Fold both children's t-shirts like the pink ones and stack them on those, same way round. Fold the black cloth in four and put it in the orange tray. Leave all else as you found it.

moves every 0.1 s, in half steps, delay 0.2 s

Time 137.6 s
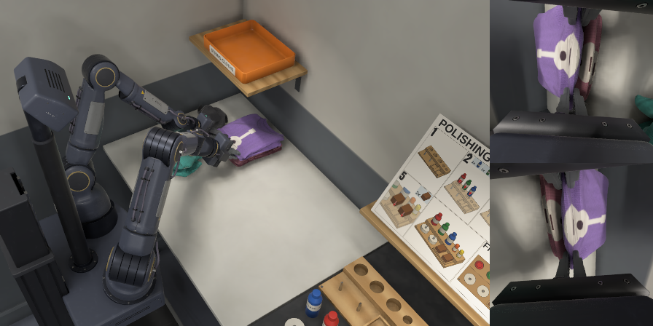C545 R506837589564564542554424535006e454748506 L489836615564564542446577465006e401740577

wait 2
R499498497500500500507 L497500497500500500507
R499496497500500500516 L497498497500500500516
R499494497 L498498499
R499494497500500500515 L499496497499500502519
hold
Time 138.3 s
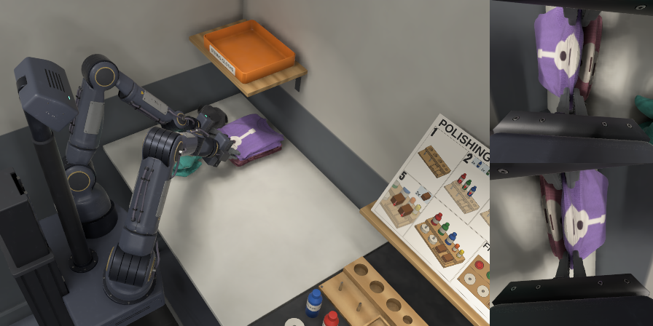C545 R506836589564564542554423535017e454747506 L489836614565564542447577465008e400740577

hold
hold
hold
R495496496 L497494497
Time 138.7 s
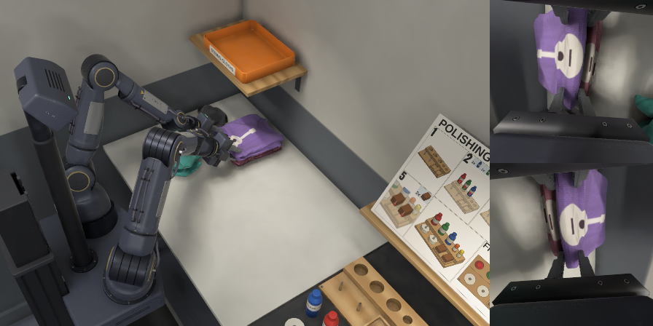C545 R506836589564564542554423535026e454747505 L489836614564564542446577465025e401740576

R492492492500500500503 L492492494500500500503
R485488489499500502500 L485488489
R480484485499500502504 L480484485499500502505
R477480483499500502500 L477480483
R475478483499500502506 L476478481497500503504
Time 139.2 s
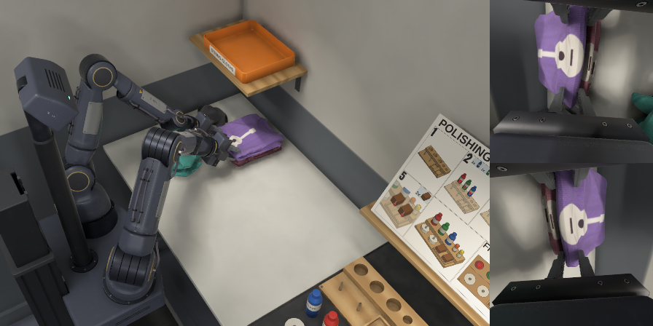C545 R504835588564565542554424536026e454746504 L487835613564564542446577465025e399738575

R475478483498500504500 L477478483
R478476481497500503500 L479476484498500504500
R481474483496500505500 L476478485498500506500
R482474486498500506503 L480474485498500506503
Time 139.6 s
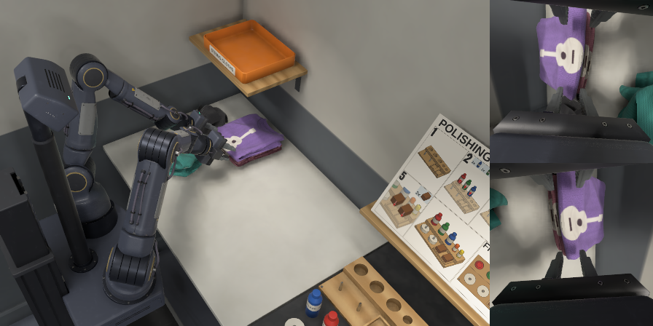C545 R499831584562566542555425536032e452743499 L482830610563566541445575464032e394735570

R486478487498500506500 L488474493498498504500e493488462
R489482491496500505500 L492478494498500506500
R491484492496500505500 L487486494495500507500
R491484492498500506500 L486486492495500507500
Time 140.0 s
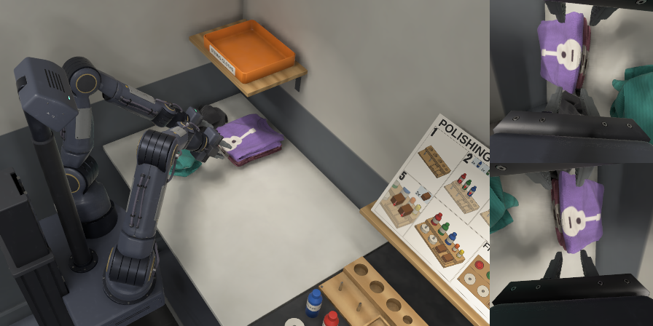C545 R495826581560569540558428538035e453740494 L478825608561569540443573462035e391731560

R490476489494500508500 L486476492496500509500
R489468484491500511504 L482466490493500512504
R486460483491502516500 L479460489489500515500
R484458482490502518505 L477458488488500517505
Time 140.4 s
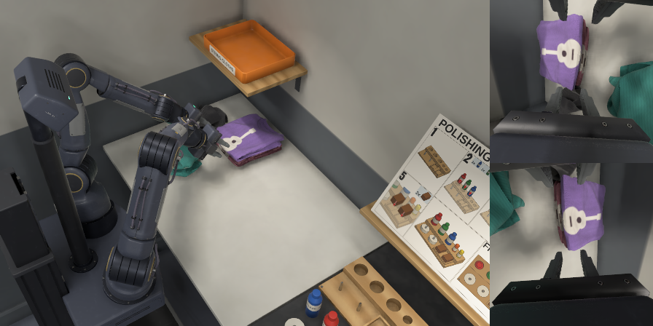C545 R493822580557573537561432541035e455738491 L476822607557573538439568460035e383732565

R484454482488500519500 L478456490488500519500
R484452482487500520500 L480454491487502520500
R489464486491500516500 L486466492491502516500
R494486493 L493484495
